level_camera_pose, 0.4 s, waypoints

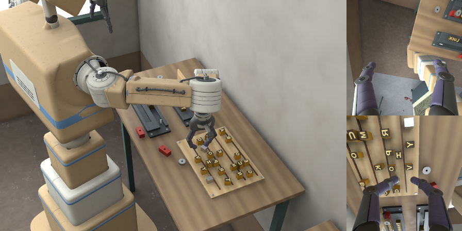R 100 1166 1103, 0 100 0, -96 0 -29, 27, tips 0 -22 146, 0 22 147. L -312 963 1631, 0 100 0, 63 0 -78, 126, tips 0 75 146, 0 -74 147. Base. Camera 1239, 0 68 73, 100 0 0
R525792526500600500404500471027t500500500i500500500 L422741658500600500563500422126t500500500i500500500 B500500500

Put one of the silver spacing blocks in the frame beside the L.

R532799496500600500409500459027
